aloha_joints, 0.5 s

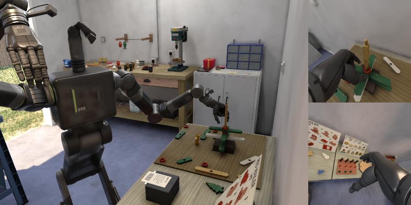R joints 123 45 -66 86 -95 111 -141, 439 -262 603, 0 0 -100, 100 0 0, 96, tips 15 -12 123, 21 106 124, 4 106 125, -13 107 122, -28 104 102. L joints -7 36 53 102 29 -78 47, 322 674 172, 47 -12 -87, -25 -97 0, 27, tips 15 -18 124, 15 -76 126, 6 -42 71, -10 -41 62, -21 -40 56. Torso joints 356. Base. Camera 1117 -381 739, -77 55 -33, 60 80 -4
[-0.118, 0.635, 0.931, 1.777, 0.507, -1.363, 0.821, 0.28, 0.015, -0.018, 0.124, 0.015, -0.076, 0.126, 0.006, -0.042, 0.071, -0.010, -0.041, 0.062, -0.021, -0.040, 0.056, 2.144, 0.788, -1.146, 1.504, -1.653, 1.935, -2.453, 1.00, 0.015, -0.012, 0.123, 0.021, 0.106, 0.124, 0.004, 0.106, 0.125, -0.013, 0.107, 0.122, -0.028, 0.104, 0.102, 0.356, 0.000, 0.000, 0.000]

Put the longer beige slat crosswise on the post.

[-0.119, 0.665, 0.892, 2.009, 0.369, -1.653, 1.020, 0.28, 0.015, -0.018, 0.124, 0.015, -0.076, 0.126, 0.006, -0.044, 0.074, -0.010, -0.041, 0.066, -0.021, -0.040, 0.058, 2.144, 0.788, -1.146, 1.503, -1.654, 1.934, -2.453, 1.00, 0.015, -0.012, 0.123, 0.021, 0.106, 0.124, 0.004, 0.106, 0.125, -0.013, 0.107, 0.122, -0.028, 0.104, 0.102, 0.356, 0.000, 0.000, 0.000]
